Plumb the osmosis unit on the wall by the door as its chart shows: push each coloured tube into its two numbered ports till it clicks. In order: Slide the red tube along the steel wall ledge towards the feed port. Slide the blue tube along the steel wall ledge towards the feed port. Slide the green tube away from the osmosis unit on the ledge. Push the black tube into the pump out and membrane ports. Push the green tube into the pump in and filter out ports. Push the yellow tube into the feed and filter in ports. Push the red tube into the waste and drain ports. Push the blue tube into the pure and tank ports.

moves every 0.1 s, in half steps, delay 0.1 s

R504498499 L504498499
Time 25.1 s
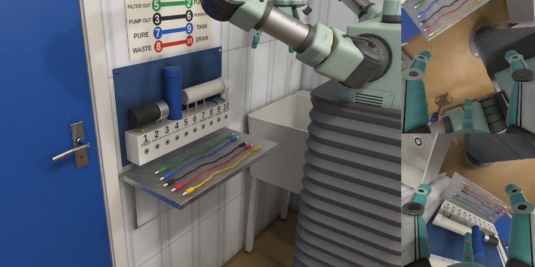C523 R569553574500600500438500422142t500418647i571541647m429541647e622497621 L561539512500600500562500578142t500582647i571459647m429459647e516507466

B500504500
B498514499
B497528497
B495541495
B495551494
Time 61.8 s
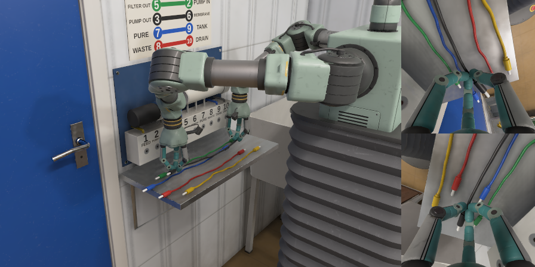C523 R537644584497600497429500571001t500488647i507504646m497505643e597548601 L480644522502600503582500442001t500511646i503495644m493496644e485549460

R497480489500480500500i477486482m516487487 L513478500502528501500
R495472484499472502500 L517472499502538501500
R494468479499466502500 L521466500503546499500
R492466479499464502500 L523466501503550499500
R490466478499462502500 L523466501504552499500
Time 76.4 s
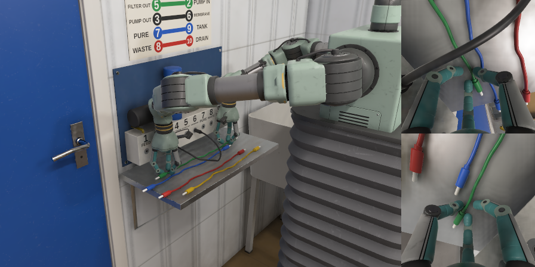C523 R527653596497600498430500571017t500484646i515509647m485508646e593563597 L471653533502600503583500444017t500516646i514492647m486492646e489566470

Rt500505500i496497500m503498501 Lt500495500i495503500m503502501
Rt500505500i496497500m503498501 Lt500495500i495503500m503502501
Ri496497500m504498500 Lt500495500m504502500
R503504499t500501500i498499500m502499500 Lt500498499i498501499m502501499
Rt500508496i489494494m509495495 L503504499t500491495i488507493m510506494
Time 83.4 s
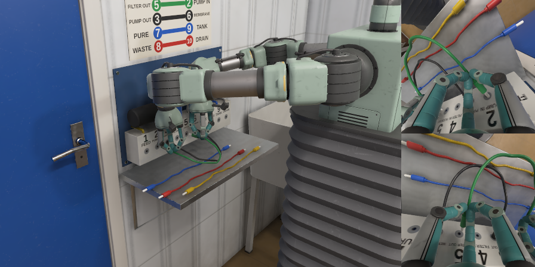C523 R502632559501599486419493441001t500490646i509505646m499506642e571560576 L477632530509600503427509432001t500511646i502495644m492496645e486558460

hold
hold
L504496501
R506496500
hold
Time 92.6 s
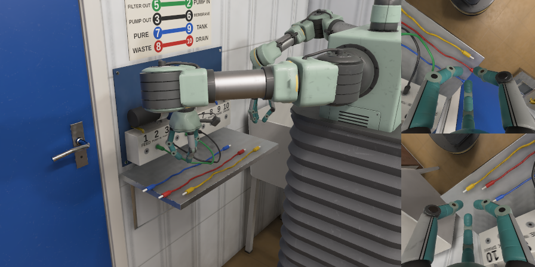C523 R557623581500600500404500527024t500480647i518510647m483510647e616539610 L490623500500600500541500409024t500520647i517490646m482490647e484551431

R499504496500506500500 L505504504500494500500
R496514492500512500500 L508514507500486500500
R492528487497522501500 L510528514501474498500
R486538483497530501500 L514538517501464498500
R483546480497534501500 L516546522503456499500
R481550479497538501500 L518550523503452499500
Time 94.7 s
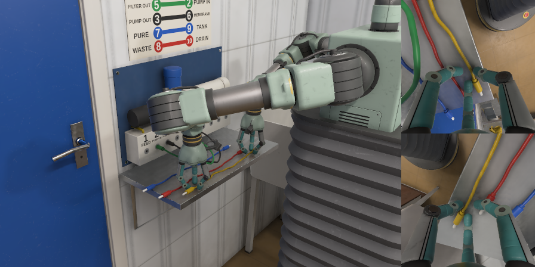C523 R549653574498600498427500568024t500481647i518510647m483510646e604559604 L495653509502600503584500446024t500520647i517490646m483490646e485568442

Rm500500501 Lt500500499
Lm500500501
hold
Lm500499501
Rm500501501
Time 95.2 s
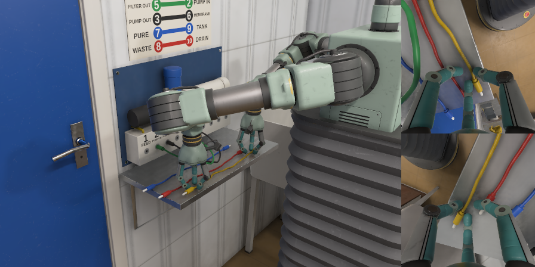C523 R549653574498600498427500568024t500480646i518510647m483509646e604559604 L495653509502600503584500446023t500520646i517490646m483491646e485568442

Lm500498501
hold
hold
Rt500505500i495497500m504498501 Lt500496501i496502500m504501501
Rm504498500
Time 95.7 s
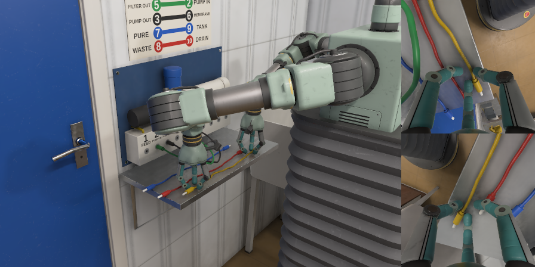C523 R549653574498600498427499568024t500480647i517510647m483509646e604559604 L495653509502600503584500446023t500519646i517490646m483491646e485568442

Rt500505500i495497500m504498500 Lt500496500i496502500m504502500
Rt500505500i495497500m504498500 L504502499t500494500i496502500m504502500
Rt500505500i495497500m504498500 Li496502500m504502500
Rt500504500m504498500 Lt500495500i496503500m504502500
Rt500504498i494496497m505497498 Lt500495498i495503498m505503498
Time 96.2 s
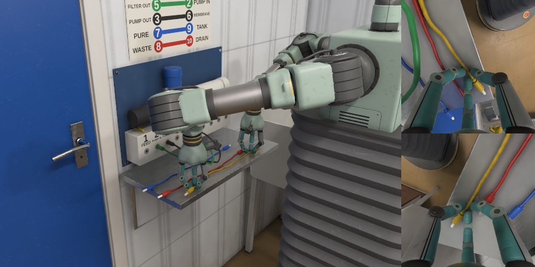C523 R549653574498600498427500568010t500487647i511507647m489507647e604559604 L495653509502600502584500446011t500513647i511493647m489493647e485568442

R504504499t500512494i484490491m514492492 Lt500487494i485509491m514509492
Rt500519489i476486483m521487485 Lt500481489i477513484m521513485
Rt500519489i477486483m521487485 Lt500481489i478513484m520513485
R504498501m517488487 L503498499t500482490i483512487
R504490499t500518490i479488485m512489490 L503490497t500483491i486511489m517511488
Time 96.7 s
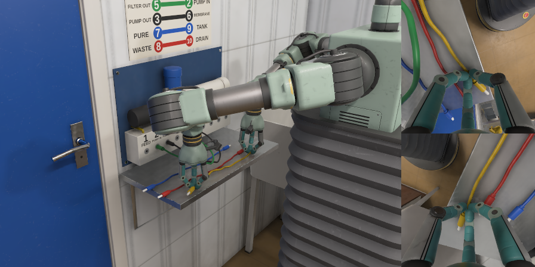C523 R549653573498600498427500568000t500489646i507505646m499505642e604559604 L495653509502600503584499446001t500511646i504495644m493495645e485568442

R510476495t500517491i480488486m511490491 L509476492m516510488
R519460485i481489486m510490491 L517458485t500484491i487510490m516510489
R528450479t500516492i481489487m510490492 L526450479t500485492i488510491m515510490
R531452476t500515492i482489488m509491493 L528450477t500486492m514509490
R525462481t500514493i483490489m508491494 L525464481t500486493i489509492m513509491
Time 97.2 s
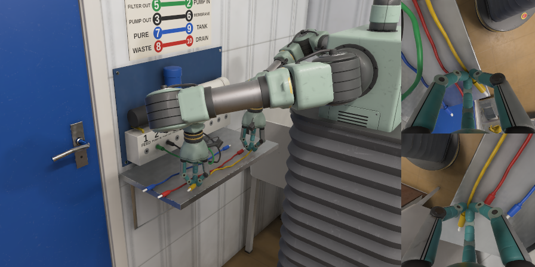C523 R551648572498600498427500568001t500489646i508505647m499505643e606554606 L497648507502600503584500446001t500511647i504495644m493495645e484565439

Rt500513494i484490490m506492495 L516478488t500487493i490509493
Rt500512494i486491491m505493496 Li490508493m512508492
Rt500511495i487492492m504493497 Li491508493
Rt500509496i489493494m502494498 L503496499t500488494i492508494m511508493
Rt500508497i491494495m500495499 Lm511507493
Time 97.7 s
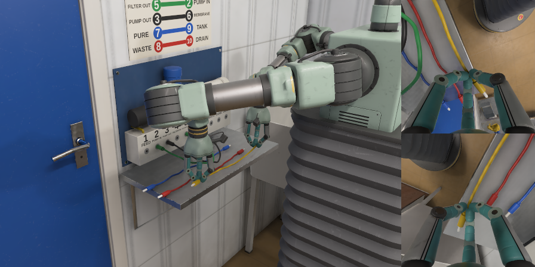C523 R554645570498600498427500568002t500489647i508506647m498506643e606552606 L500645505502600503584500446002t500511647i504495644m493495645e484563438

Rt500507497i492495496m499496500 Lt500489494i492507494
Rt500506497i494496496m498497500 Li493507495m510507494
Rt500505498i495496497m497498501 Lt500489495
R503498499t500504498i496497498 Lm509507494
Rm497499502 Lt500490495i494506495
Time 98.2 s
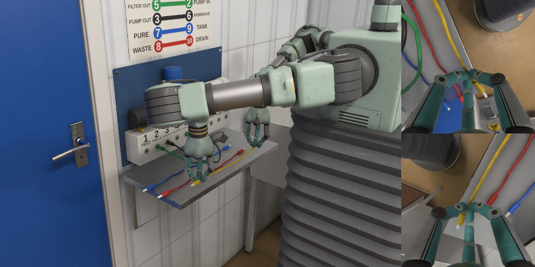C523 R554645570498600498427500568002t500489648i508506647m496505644e606552606 L500645505502600503584500446002t500511647i504495644m493495646e484563438

Rt500504498i497497498 Li495506496m508506495
Rm497499501 Lt500492496i496505497m507505496
Ri498498499 Lm506505496
Rt500503499m498500501 Li497505498
Rm498500501 Lt500493497m505505497
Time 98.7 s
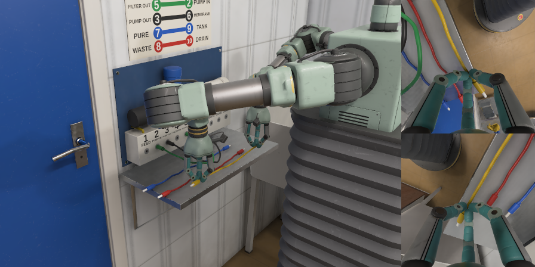C523 R554645570498600498427500568003t500489648i508506647m494505645e606552606 L500645505502600503584500446002t500511647i504495644m493494646e484563438

R504496499t500506498i495496497m501498500 Lt500490495i494506496m509507494
R508494496500494500500t500512494i487491492m509493495 L505494497500508500500t500484491i487510490m516511488
R511490493501486503500t500519489i479487485m517489488 L508490494502516501500t500479488i482513485m522514483
R513482485501476503500t500522487i476485481m521487484 L511482491502530501500
R512472481503466503500 L512472489504540499500
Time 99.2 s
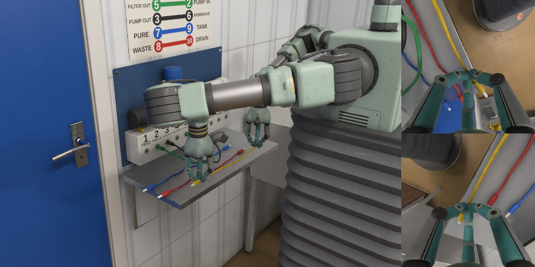C523 R555644569497600498423499564000t500490648i506504646m495504645e607551606 L500644504502600503580500440001t500510647i504495644m493495645e484563437

R503460476503462503500 L510460488503548499500
R494452473506458502500 L505450491503552499500
R485446468506458502500 L502444492503554499500
R479444468506456502500 L497444495503554499500
R470448468505456504500 L494448498503554497500
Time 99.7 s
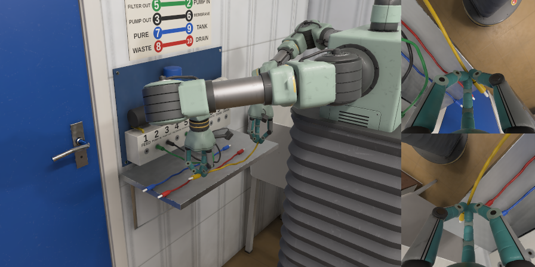C523 R553636564496600500409496541000t500490647i506504646m495504645e604546605 L501635503504600504556501417001t500510647i504495644m493495645e484558434

R461456464503456503500 L489456501503554497500
R449468461503456503500 L484468505503552497500
R439478460503458503500 L479478508503552499500
R432486457505458504500 L474488509503552499500
R430490457505458504500 L472490510504554499500
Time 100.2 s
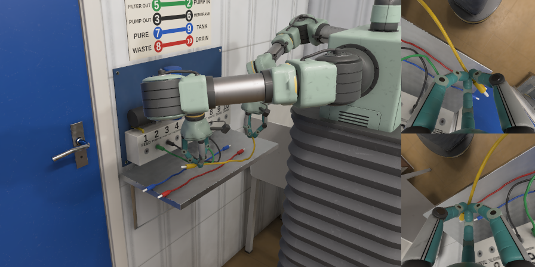C523 R543630557494600501401494514000t500490647i506504646m495504645e595543599 L498630504507600504524502403001t500510647i503495644m493495645e484556433

R430492457505456504500 L472492510504554499500
R430492457505456504500 L472490510504554499500
R432492457505458504500 L473490512504552499500
R432492457505458506500 L473490512503552499500
R431492461505458506500 L472492514503554499500
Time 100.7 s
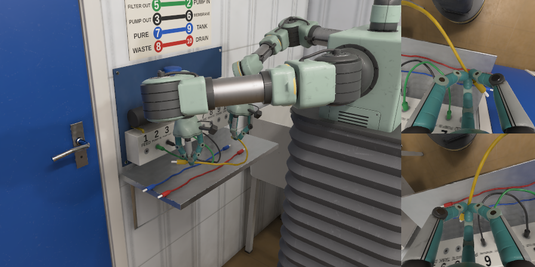C523 R530629550492600503401492488000t500490647i506504646m495504645e583544591 L492629505509600503493504400001t500510647i503495644m493495645e484557434

R428494469505458506500 L467494517504554499500
R425498478505456504500 L461498523504554499500
R423502490505456504500 L455502530504552499500
R423504499505456504500 L451504535504552499500
R422504502505458504500 L450506539503554499500
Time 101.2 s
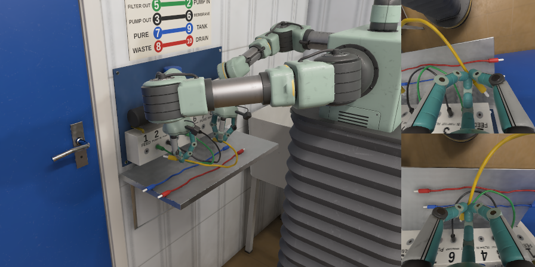C523 R516629545489599503409491460000t500490647i505504646m495504645e576549583 L485629509511599502458506409000t500510647i503495644m493495645e484560439

R423506505505458504500 L447506540503554499500
R424506507505460504500 L447506540503552499500
R429510513503462503500 L447506540504546499500
R435510519503468505500 L450508539504540501500
R451510522501476503500 L460508533504528501500
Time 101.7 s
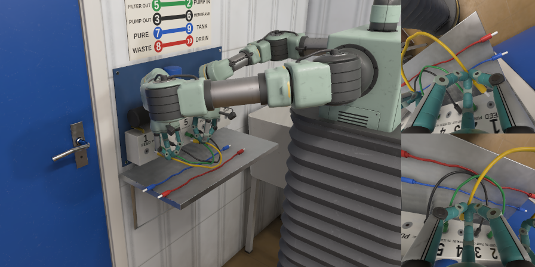C523 R499631547486599502425491435000t500490647i505504646m495504645e570556575 L473631518513599500429509430000t500510647i503494644m493495645e485563450

R466506521501484503500 L473508527502518501500
R483502514 L484502516
L496500507499504502500
R501498503
hold
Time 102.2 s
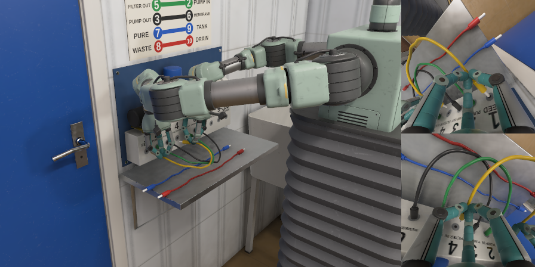C523 R494632550486599502429491430000t500490647i505504646m495504645e568559572 L469632521513599499424510436000t500510647i503494644m493495645e486565455

hold
hold
hold
hold
R502498501505504504500 L501498503500502500500
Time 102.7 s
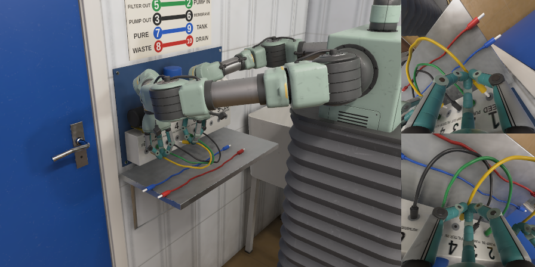C523 R494632550485599502429491430000t500490647i505504646m495504645e568559572 L469632521513599499423509436000t500510647i503494644m493495645e486565455

R502498501508510509500 L499500502498504499500
R497500501514518517500 L498504506498506499500
R496502501518524523500 L498506508497508497500
R493502502518524523500 L496508511497508497500
R490502505515520519500 L494508513496508499500
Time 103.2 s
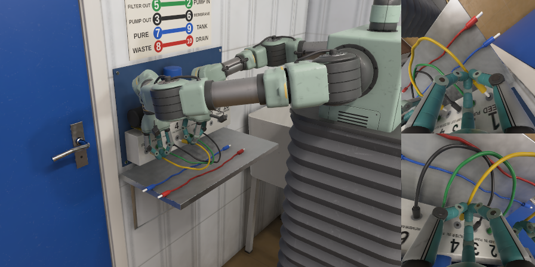C523 R493633550477596512423489437000t500490647i505504646m495504645e568557573 L468633522514599497421509439000t500510647i503494644m493495645e486565459

R487502508 L491508516
R486502510 L490506518503502505500
R488502513503502503500 L491498514509500511500
R490500512505500506500 L494492511515500517500
R493498508511500512500 L497490503521500526500
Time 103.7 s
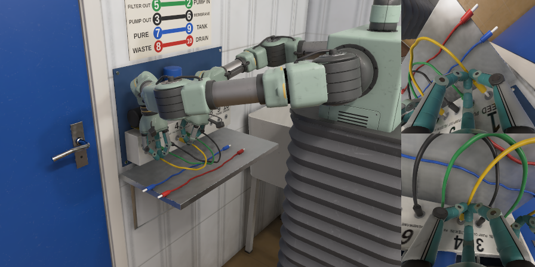C523 R490634552473595517420488441000t500490647i505504646m495504645e567558571 L466635525511599498420508441000t500510647i503494644m493495645e487567461

R498498506519500521500 L500492500528500532500
R501498504523500526500 L501494498532500538500
R501500504526500531500 L502498501535500541500
R501502504526500531500 L504498501535500543500
R500502506524500531500 L503500503537500543500
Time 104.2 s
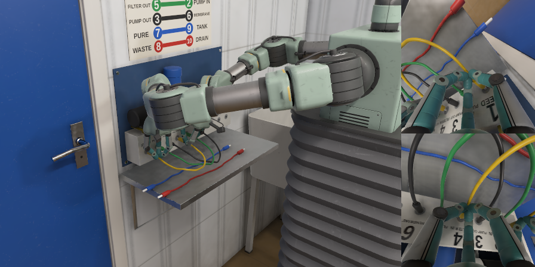C523 R489634552460587528422484439000t500490647i505504646m495504645e568558572 L465635525490598516419501442000t500509647i503494644m493495646e486569446

R501500504523500528500e497508495 L504500501537500543500
R501500503521500526500m520487484 L504500499535500541500
R499498504520500523500 L502498501532500538500
R496498507517500520500 L499498504528500532500
R491498514 L491496510520500523500
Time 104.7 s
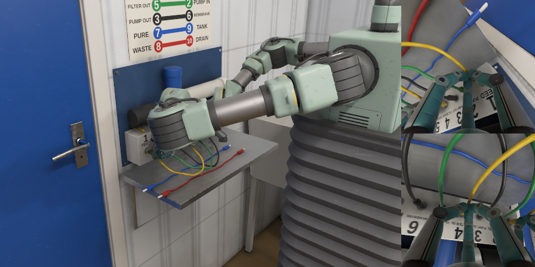C523 R489634552447575539425480436000t500491647i506504646m495504645e568560571 L465635525466587536419493441000t500509647i503495644m493496645e487576433

R488498519508500509500 L487496515
R482496524 L480496517
R481496527 L477494518
R478496529 L476494517503500503500
R481496526 L477494518
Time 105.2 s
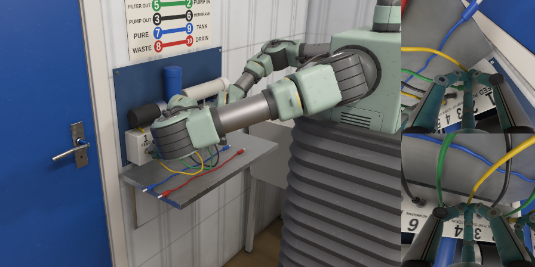C523 R487634553444571542426479436000t500491647i506504646m496503645e568561571 L464635527460582542420491441000t500509647i503495644m493496645e488578433

R484498524 L483494515
L483494514i482514486
hold
hold
R493498517 L486494510
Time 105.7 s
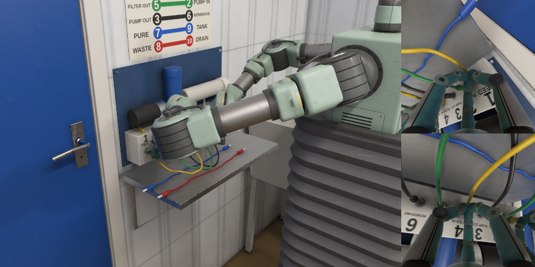C523 R487634554444572541426479436000t500491647i507503646m496503645e568561571 L463635527461581543420492441000t500509647i503494644m493496645e488578433

R496498513 L491494508
R502498507 L499496502
R508498501 L505496497
R511498497 L510496495
R514498496 L510496495
L510496495
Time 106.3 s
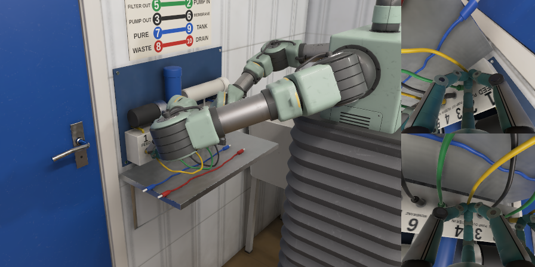C523 R488634553443571542426479436000t500491647i506503646m496503645e568561571 L464635526460581543420492441000t500509647i503495644m493496645e488578432

hold
hold
hold
hold
hold
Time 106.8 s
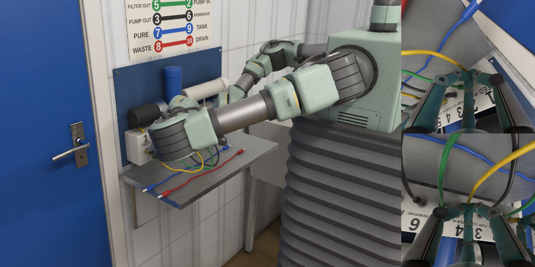C523 R488634553443570543426479436000t500491647i506503646m496503645e568561572 L465635526459581543420491441000t500510647i503495644m493498645e488578431

hold
L504498499
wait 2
R502498501t500517489i479488484m516490487 L504498501t500482489i485512488m519509487
R501498503t500506495i491495493m505497495 L501498503t500493494i496505495m508503494
Rt500494499i505504499m492505501 Lt500506498i509498501m494495500
Rt500489500i510506501m487508502 L502496501t500510500i513495503m490492502
R505492497498502499500t500489501i512506502 L505490497498498499500t500510501i515494505m490492503
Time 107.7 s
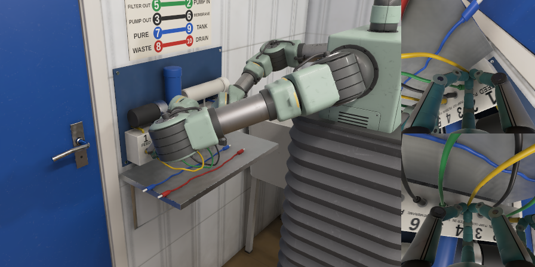C523 R488634553443570543426480436008t500486646i508507644m490506645e568561571 L465635526460581543420491441009t500515646i507494643m489494645e488578431

R511482493496504499500i513505502 L509480492499494497500t500506501i515494505m494496502
R521464486492508498500t500498500i506503501 L515464486499488496500t500501500i513496503
R533452483491512495500i501500500 L521450479499482491500i509497502
R544450487487516494500t500501500i498499500e501454509 L526446472498474487500i506499501
R551456493484520491500 L527452469497468482500i500501500
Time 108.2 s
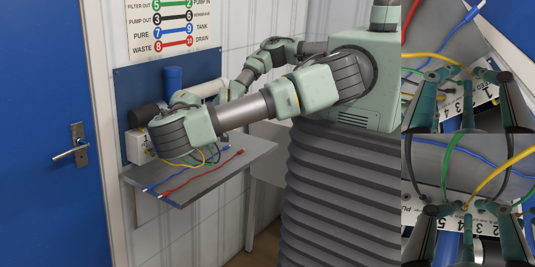C523 R493628551448574542422478442025t500480647i518510647m483510646e568556573 L467628522460583538426495433028t500520646i524488648m483490647e487575430

R556464503480526490500 L525464466498462480500i495502499
R558474508477528486500 L524472466498458479500i494502499
R561480513475530486500 L522480465497456478500
R562482518475530486500 L517482466497454478500
R562484524475530488500 L515486467495454477500
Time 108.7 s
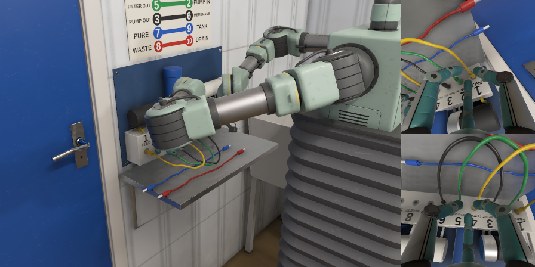C523 R503624552460583539412477459024t500480647i517510647m483510646e571549577 L471624516462589527445502417025t500520646i518490647m483490647e486570430

R562488530475530488500 L510488468497454478500
R562494535475530488500 L506492468497454478500
R562496536475530488500 L503494470497454478500
R561496538475528486500 L501496469497454476500
R561496538475528486500 L501496469497454476500
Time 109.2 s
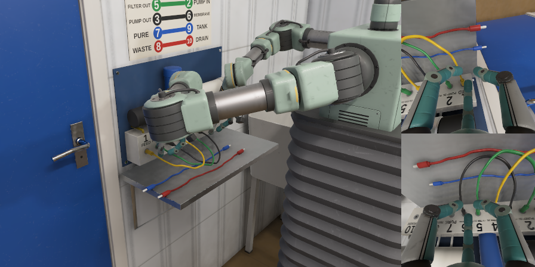C523 R514624558474592531404480481024t500480647i517510647m483510646e578545586 L472624510470594515473507404024t500520646i518490647m483490647e485566431

R563496539475528486500 L501496469497454476500
R563496539476530488500 L501496469497454476500
R563496539476530488500 L501496469497456478500
R561496538476530488500 L501494469497456478500
R561496538475530486500 L502496467497456478500
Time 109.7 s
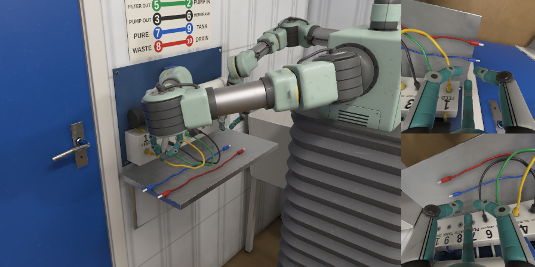C523 R526623565487597519401486502024t500480647i517510647m483510646e588544595 L472623503482598506504507400024t500520646i518490647m483490647e485563429

R561496538475530486500 L502496467497454476500
R563496539475530486500 L500496466497454476500
R561498538476528488500 L501496469497456478500
R553498532480524490500 L502496475497464482500
R541498523483518493500 L502496480498472487500
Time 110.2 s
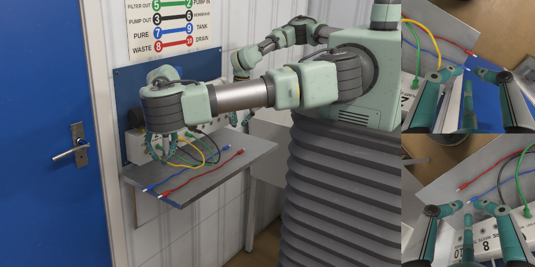C523 R538623572497600505403496523024t500480647i517510647m483510646e599544602 L472624497496600501534502406024t500520646i518490647m483490647e485560427

R527498515489512494500 L502496488499482491500
hold
hold
hold
hold
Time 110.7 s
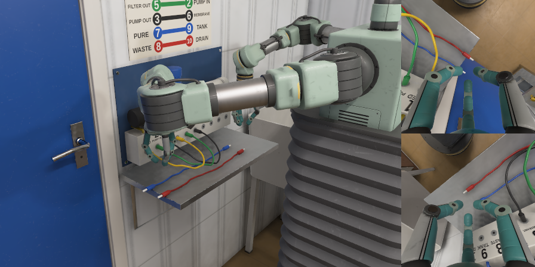C523 R541623574500600500404500528024t500480647i517510647m483510646e602544604 L472623496500600500541500409024t500520646i518490647m483490647e485559426

hold
hold
hold
L502496501
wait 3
R499506496500504500500 L504504501500494500500
R496516492500512500500 L503514503500486500500
R489532488499522502500 L505530506501472498500
R484544484497532501500 L504544508503462499500
R479554479497538501500 L505554510503452499500
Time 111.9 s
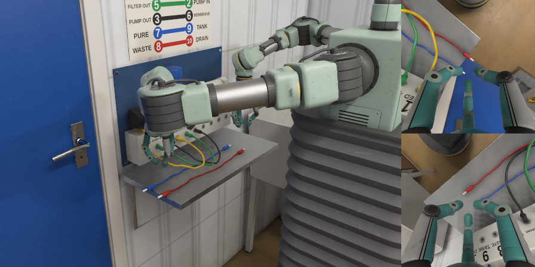C523 R540626573500600500406500534024t500480647i517510647m483510646e600546603 L472626496501600500548500412024t500520646i518490647m483490647e485561427

R478558476497542501500 L505558510503450499500
R478560476497542503500 L505560512501448498500
R480562477497542503500 L505562510501450498500
R483566482497536503500 L505566510503456499500
R486570485497528501500 L509570511503466499500
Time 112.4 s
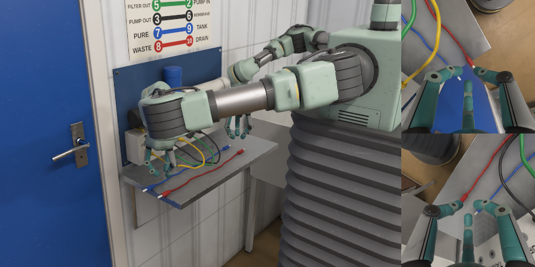C523 R534639568498600498420500560024t500480647i517510647m483510646e594554599 L472639498502600501576499435024t500520646i518490647m483490647e486567430

R493568489499518502500 L514568517
R498562493 L521560521
R503550497 L524548524500496500500
R504540501 L526536525
R504526501 L522526522
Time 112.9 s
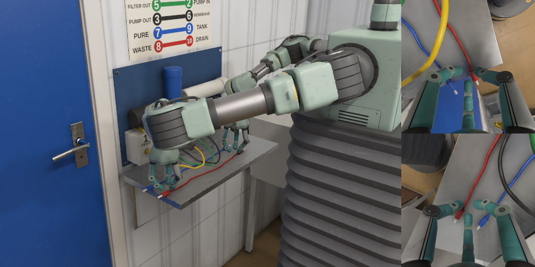C523 R533651567498600497425500566024t500480647i517510647m483510646e592562597 L475650502502600502582499442024t500520646i518490647m483490647e487574434

R504518501 L517518514
R503508499
L506504502
hold
Li499500499
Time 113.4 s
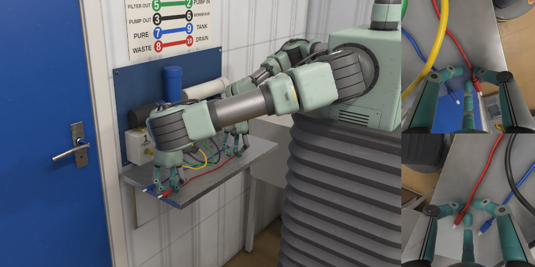C523 R533653567498600498425500566024t500480646i517510647m483510646e592564596 L477653504502600503582500442024t500520646i518490647m483490646e487575436

Rm500500501
hold
Rt500504500i496498500m502498501 Lt500496500i497502500m503501500
Rt500505500m503498500 Lt500495500m504502500
Rt500505500i495497500m504498500 Lt500495500i497502500
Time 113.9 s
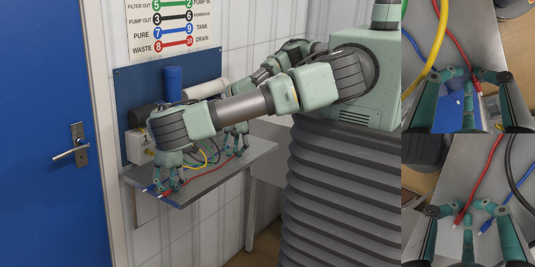C523 R533653567498600498425499566020t500482647i516509647m484509646e592564596 L477653504502600502582500442021t500518647i516491646m484491646e487575436

Rt500505500i495497500m504498500 Lt500495500i496502500m503502500
Rt500504500i495497500m503498501 Lt500495500m503502500
Rt500504500m504498500 Lt500495500i497502500m501500500
Rt500501500i498499499m502499500 Lt500498500
Rt500508496i489493494m509495495 Lt500492496i491506495m509505495
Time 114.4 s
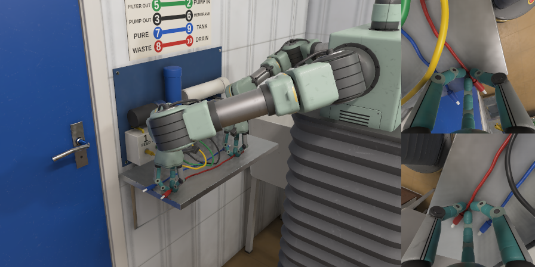C523 R533653567497600498425500566010t500488647i511507648m489507647e592564596 L477653504502600502582499442011t500512647i512493647m488492646e487575436

Rt500515492i480488487m517490489 Lt500485492i482511489m518511489
Rt500520489i475485482m522486484 Lt500480488i477513483m522514484
Rm519487485 L503500499i479513484m519513486
R504494499t500519489m514488488 L503492499i483512486m517512487
R507486498 L506484495i484512487
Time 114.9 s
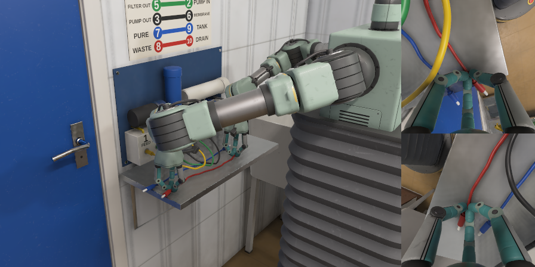C523 R533653567498600497425500566000t500489646i508504646m499505642e592564596 L477653504503600502582499442001t500511646i504495643m494495643e487575436

R516468490i479488484m512489490 L514466490
R522452484t500518490i479488485m511489491 L523452482
R528448477 L528448477
R530456478t500517490i479488485 L528456477
R522472484i480489485m511489491 L522470484
